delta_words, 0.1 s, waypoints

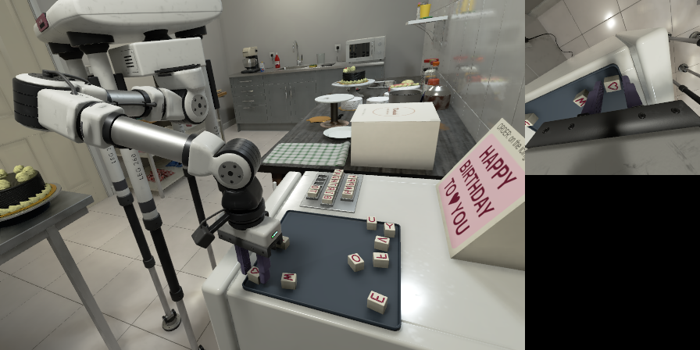R -60 383 398, -1 100 1, -82 -1 58, 34. Base. Camera 409, -5 42 91, 99 12 0

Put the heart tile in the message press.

R right 1 away 1 tipaway 0 close 14 B500500500
